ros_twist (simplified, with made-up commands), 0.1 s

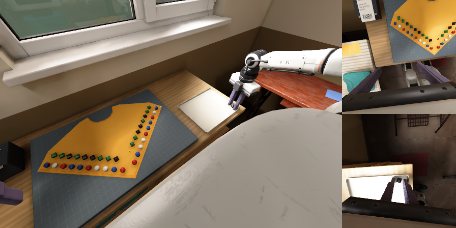R 324 -618 817, 0 0 -100, -98 21 0, 28. L 340 230 1040, 0 0 -100, 0 -100 0, 128. Base. Camera 132 -47 1322, 52 -39 -76, -60 -80 0

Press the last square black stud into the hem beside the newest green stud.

right_twist: {linear: {x: 0.000, y: 0.000, z: 0.000}, angular: {x: 0.00, y: 0.00, z: 0.00}}
right_gripper: {position: 0.000}
left_twist: {linear: {x: 0.000, y: 0.000, z: 0.000}, angular: {x: 0.00, y: 0.00, z: 0.00}}
left_gripper: {position: 0.128}
cmd_vel: {linear: {x: 0.000, y: 0.000}, angular: {z: 0.00}}
